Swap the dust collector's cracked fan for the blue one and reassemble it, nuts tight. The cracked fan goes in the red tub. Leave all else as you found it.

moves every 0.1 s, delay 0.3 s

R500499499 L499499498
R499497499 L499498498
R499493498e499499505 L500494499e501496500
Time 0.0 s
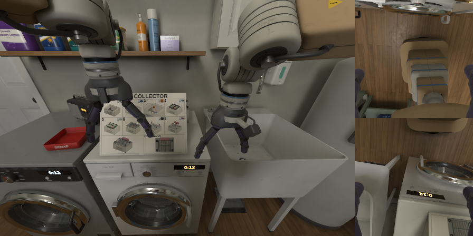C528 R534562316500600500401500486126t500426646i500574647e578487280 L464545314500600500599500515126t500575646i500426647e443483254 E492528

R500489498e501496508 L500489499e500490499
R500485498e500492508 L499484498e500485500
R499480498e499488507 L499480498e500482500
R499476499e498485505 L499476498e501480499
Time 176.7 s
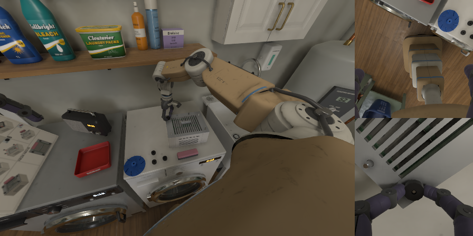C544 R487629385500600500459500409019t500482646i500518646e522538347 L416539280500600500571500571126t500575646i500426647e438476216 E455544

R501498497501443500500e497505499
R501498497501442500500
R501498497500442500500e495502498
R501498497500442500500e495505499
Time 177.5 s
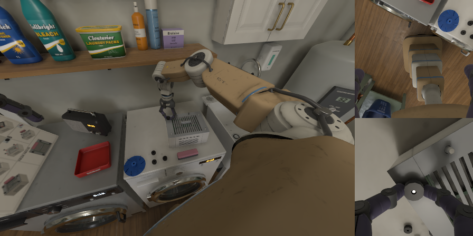C544 R487629385500600500596500473019t500482646i500518646e522538347 L416539280500600500571500571126t500575646i500426647e438476216 E455544

R501498497500466500500
R501498497500487500500
hold
hold
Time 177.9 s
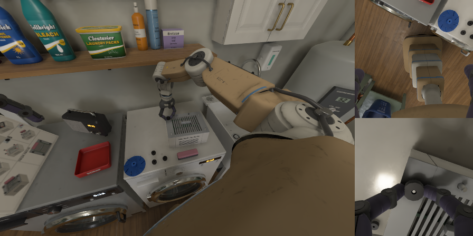C544 R487629385500600500584500554019t500482646i500518646e522537347 L416540280500600500571500571126t500575646i500426647e438476216 E455544

R501498497500501500500t500508497i500489496
Rt500501500i500499500
R501498497500502500500t500498500i500502500
R501498497500506500500t500496500i500504500
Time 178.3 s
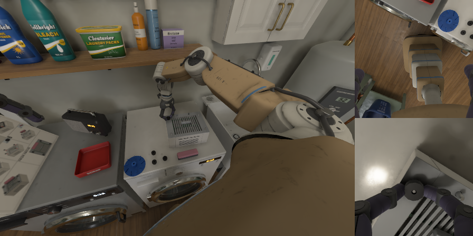C544 R487629385500600500577500563019t500482646i500518646e522536347 L416540280500600500571500571126t500575646i500426647e438476216 E455544

R501499497500524500500t500494500i500505500
R501498498500544500500t500494500i500506500
R501498498500554500500t500496500i500503500
R501498497500557500500t500499500
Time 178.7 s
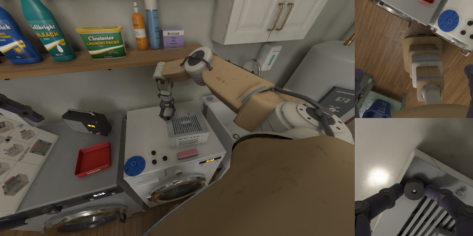C544 R487629385500600500583500556026t500479646i500521646e522536347 L416540280500600500571500571126t500575646i500426647e438476216 E455544

R501499497500558500500
R501498497500558499500
R501498497500559499500e492507496
R501498497500557500500
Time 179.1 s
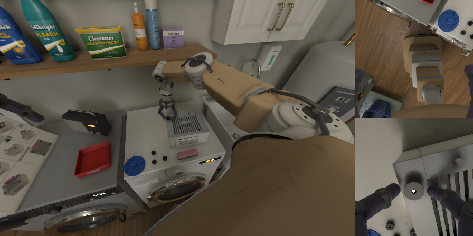C544 R487629385499600500598501480034t500474646i500525647e522540347 L416540280500600500571500571126t500575646i500426647e438476216 E455544

R501498497500558500500e496501498
R502499496500558500500
R501498496500559500500e497500499
R501499497500558500500e495501498
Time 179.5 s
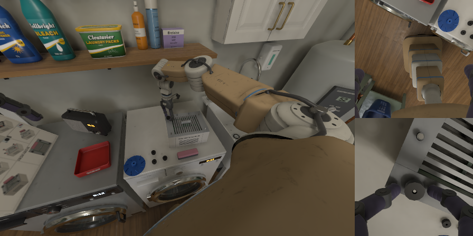C544 R487629386500600500548500412034t500475646i500525647e521542347 L416539280500600500571500571126t500575646i500426647e438476216 E455544

R501497497500558500500
R501498496500558500500e496502499
R502498497500559500500e497500499
R501498497500559500500e495500498
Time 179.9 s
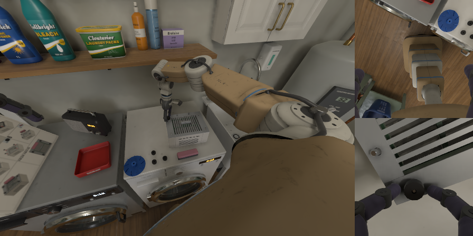C544 R486629385500600500464500407034t500475646i500525647e521542347 L416539280500600500571500571126t500575646i500426647e438477216 E455544

R501498497500558500500
R501498497500559500500e495501497
R501499496500557500500
R501498497500559500500e496501498
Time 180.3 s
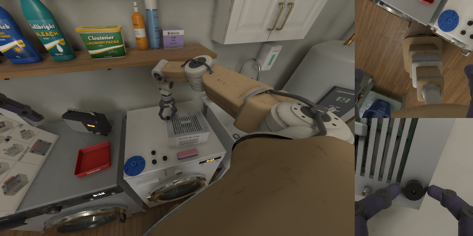C544 R486629385500600500405500468034t500475646i500525647e521542347 L416539280500600500571500571126t500575646i500426647e438476216 E455544

R502498496500559501500
R502497497500558501500e499500500
R502498497500557500500e494500498
R501498497500554500500e494501498
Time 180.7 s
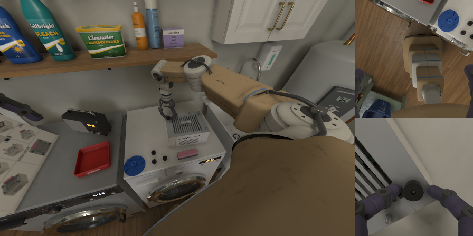C544 R487628385500600500415500552034t500475646i500525647e520541347 L416539280500600500571500571126t500575646i500426647e438476216 E455544

R501499497500534500500
hold
R501498497500502500500
hold
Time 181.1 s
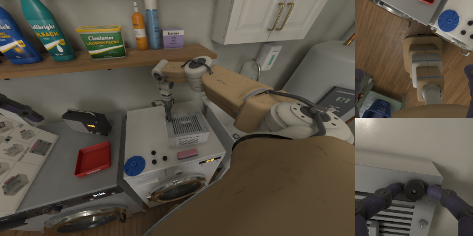C544 R487629385500600500477500597034t500475646i500525647e521542347 L416540280500600500571500571126t500575646i500426647e438477216 E455544

hold
R501498496t500505500i500495500
hold
Rt500505500i500495500
Rt500505500i500495500
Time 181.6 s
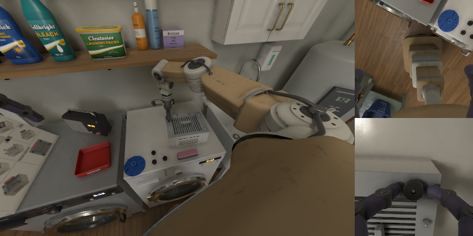C544 R487629385500600500482500598034t500475646i500525647e520543346 L416540280500600500571500571126t500575646i500426647e438476216 E455544

Rt500505500i500495500
R501498497500496500500t500501500i500498500
R501498497501476500500t500506497i500490496
R501499497501455500500t500512495i500482493
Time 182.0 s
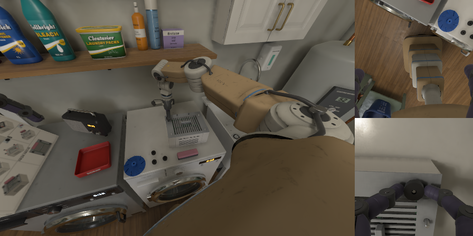C544 R487629385500600500482500598024t500480646i500520647e520543347 L416540280500600500571500571126t500575646i500426647e438476216 E455544

R501499497500445500500t500516493i500478490
R501498497500443500500e498491500
R501498497500443500500i500478491
R501497497500443500500t500515494e497498498
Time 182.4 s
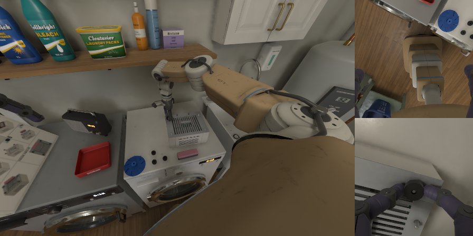C544 R487629385500600501449500586021t500481646i500519646e521541347 L416540280500600500571500571126t500575646i500426647e438477216 E455544

R501497497500443500500
R501498497501444500500e497503500
R501498497501443500500
R501498497500442500500e495505499
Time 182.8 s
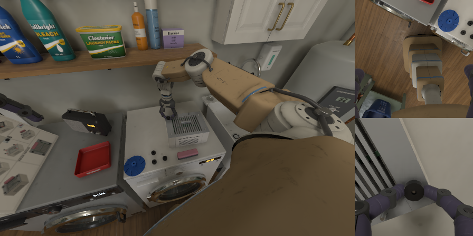C544 R487629385500600500401500517020t500482645i500518646e522538347 L416539280500600500571500571126t500575646i500426647e438476216 E455544

R501498497500442499500
R501498497500442500500e496502498
R500498497500442500500e495502497
R501498497501443500500e497503499
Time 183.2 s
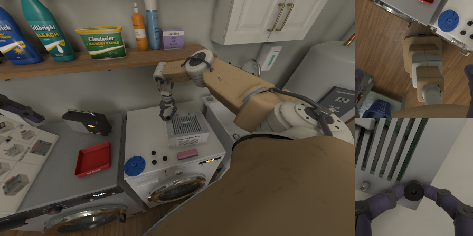C544 R487630385500600500422500438020t500482645i500518646e522538347 L416540280500600500571500571126t500575646i500426647e438476216 E455544

R501498497501443500500
R501498497500443500500e495503498
R501498497500443500500
R501498497501442500500e497503500
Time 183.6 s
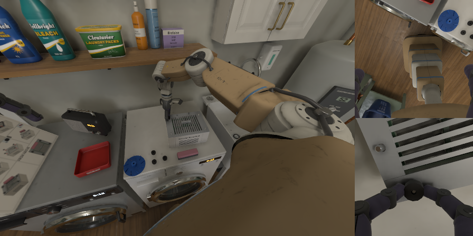C544 R487629385500600500497500400020t500482646i500518646e522538347 L416539280500600500571500571126t500575646i500426647e438476216 E455544

R501498496501443500500e497505499
R501498497500443500500e495504497
R501498497500442500500e495502498
R501498497501442500500e497502500
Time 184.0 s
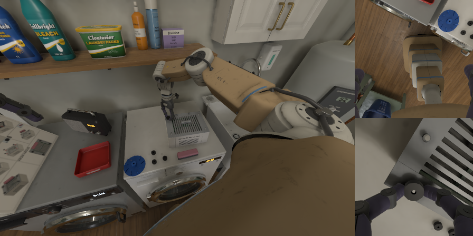C544 R487629385500600500574500433020t500482646i500518646e522537347 L416539280500600500571500571126t500575646i500426647e438476216 E455544

R501498497501442500500
R501498497500446500500e495500498
R501498497500466500500
R501498497500488500500
